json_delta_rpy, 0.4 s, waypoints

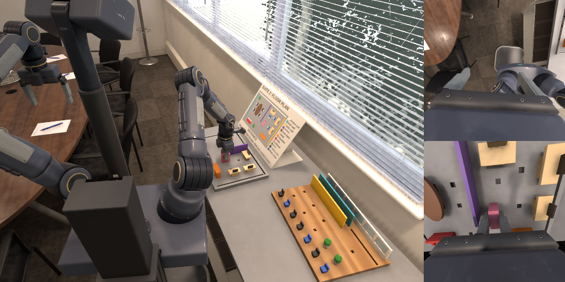R 446 -356 57, 0 0 -100, -97 -24 0, 19. L 277 271 513, 0 0 -100, 0 -100 0, 110. Base. Camera -568 -225 958, 79 -5 -62, -8 -100 -2

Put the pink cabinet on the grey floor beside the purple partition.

{"right": {"position": {"x": 0.1, "y": 0.3, "z": -0.7}, "rotation": {"roll": 0.0, "pitch": -0.1, "yaw": 0.0}, "grip": 0.33}, "left": {"position": {"x": 0.2, "y": 0.0, "z": -0.1}}}
